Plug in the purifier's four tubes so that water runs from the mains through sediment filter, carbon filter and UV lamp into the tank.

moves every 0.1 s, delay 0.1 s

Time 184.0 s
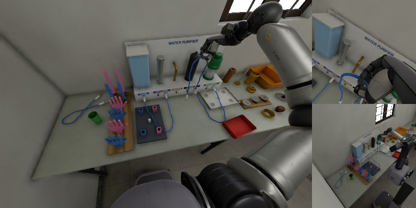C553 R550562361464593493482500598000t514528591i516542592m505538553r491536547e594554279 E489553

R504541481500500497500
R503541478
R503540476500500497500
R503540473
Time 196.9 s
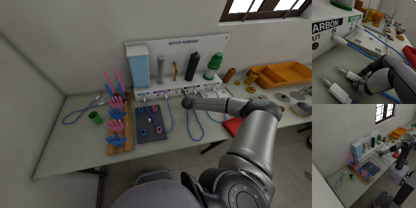C553 R564651365495589546599500511003t514526605i514547605m505537559r492534553e584571296 E489553

R500486499499499500500r500500498
R498478506498497500500t501516494i503485494m500500497r500500498e505494495
R497477515496495499500t501511497i502490497r500500498e500495500
R495482525495494499500m500500498r500500498
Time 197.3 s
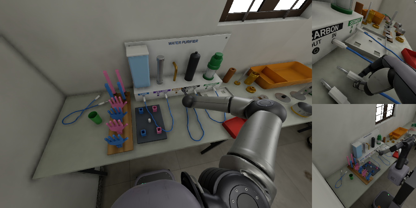C553 R564647366494589544599500513004t513526605i514548605m505537556r492534551e585570295 E489553

R495489528496495499500m500500498r500500498
R495495525498496499500m500500498r500501498
R496498517499498500500
hold
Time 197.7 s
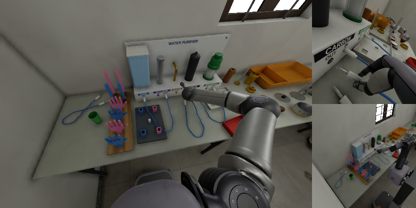C554 R563644374493591540598500518004t513526605i514548606m505537554r492534548e582569298 E489553

hold
Rm500501499r500501499
hold
hold
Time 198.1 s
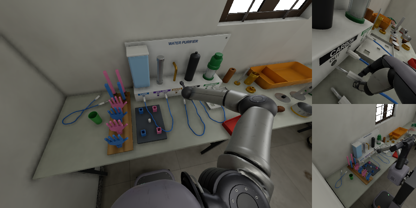C553 R562644375492591540598500519004t513526605i514548606m505538553r492536547e580569299 E489553

hold
hold
R500498498
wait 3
Rt502511497r500501500
hold
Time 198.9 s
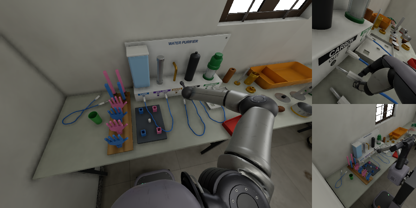C553 R562644375492591540598500519005t513526605i514548606m505538553r492536547e581569299 E489553

hold
R499499499499501499500
R499499500498503499500
R500500500497505499500
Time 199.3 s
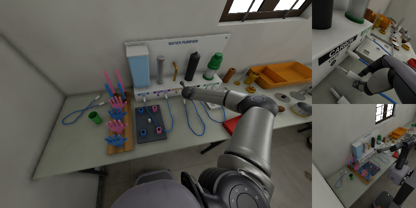C553 R562643375492591540598500518005t514526605i514548606m505538553r492537547e581569299 E489553

R500500501496506499500
R500499501496506499500
R499499501497505499500
hold
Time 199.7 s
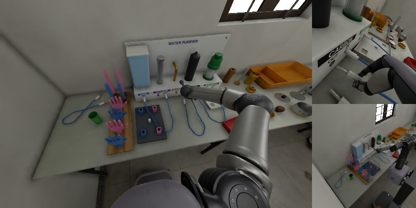C553 R563644375496593536599500512005t514526605i514548606m505538553r492537547e578569301 E489553

hold
R500499499500501500500
hold
hold
R499499499
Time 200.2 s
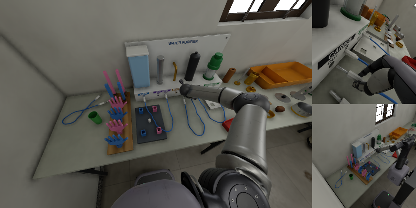C553 R563644376497594535600500509005t514526605i514548606m505538553r492537547e577569302 E489553

R499499500500499500500
R498499501501498500500
R498499503502498500500
R498499504
R498499505501499500500
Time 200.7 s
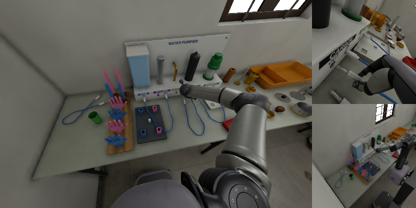C553 R563644376497593536599500511005t514526605i514548606m505538553r492537547e577569302 E489553

R498499505
R498499505t503511497
R498499505
R498499504
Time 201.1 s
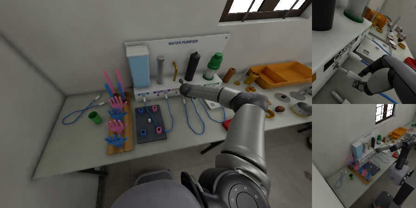C553 R562644378496593536599500512005t514526605i514548606m505538553r492537547e576569302 E489553

hold
hold
hold
R499499499
